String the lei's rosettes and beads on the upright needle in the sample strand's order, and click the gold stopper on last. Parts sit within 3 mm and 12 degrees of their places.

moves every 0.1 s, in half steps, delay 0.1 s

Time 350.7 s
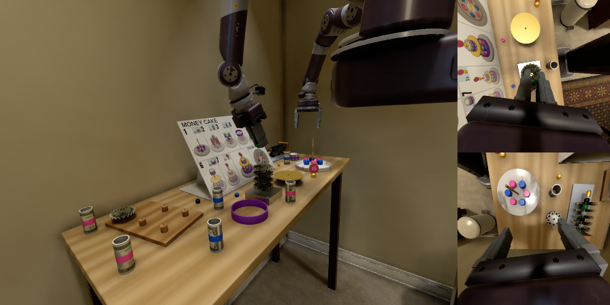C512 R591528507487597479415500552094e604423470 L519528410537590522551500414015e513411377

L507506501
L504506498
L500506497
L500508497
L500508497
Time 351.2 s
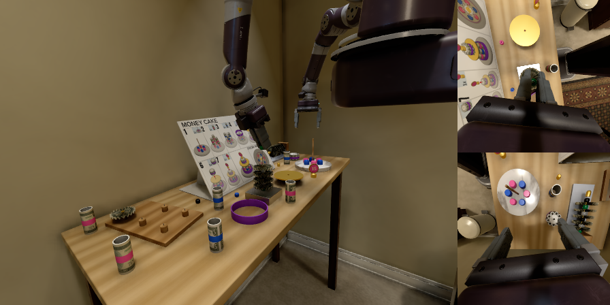C512 R591528507487597480415500552094e604423470 L521530412538590522551500414015e513413378

L500510497
L500516497
L500522497
L501534496
L500540497
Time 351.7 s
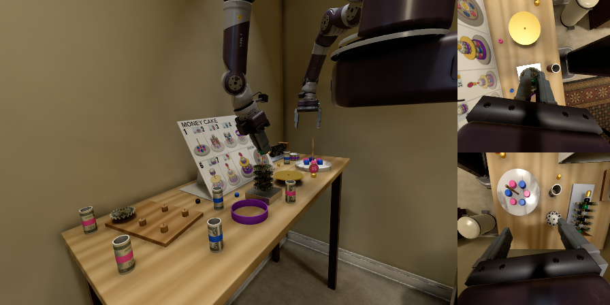C512 R591528507487597480415500552094e604423470 L521534412538590522551500414015e512417380

L500534497
L500522497
L500512497
L503506497
Le490502512
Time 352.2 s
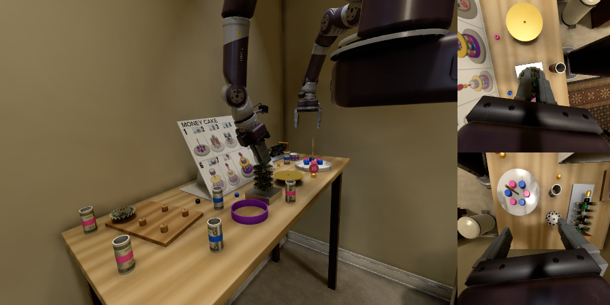C512 R591528507487597480415500552094e604423470 L521542412538590522551500414015e511423382

L500500497
hold
hold
hold
L500498497500500500511
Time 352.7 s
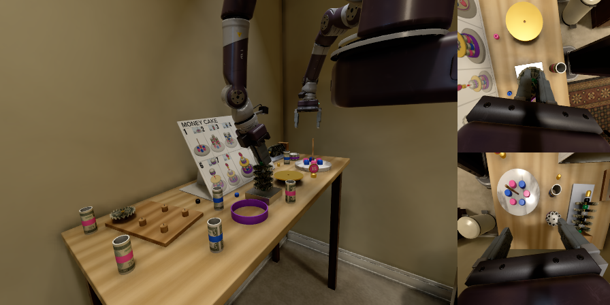C512 R591528507487597479415500552094e604423470 L521543412537590522551500414015e510424383

hold
hold
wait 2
L503498497
hold
hold
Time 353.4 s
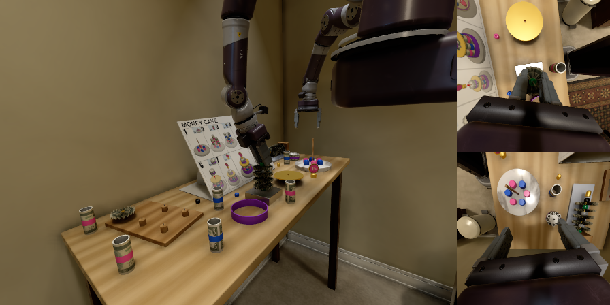C512 R591528507487597479415500552094e604423470 L521543412538590522551500414026e510424383

hold
L492484494500500500540
L485468490500498500540
L473452485500488500532
L460446479500478500500
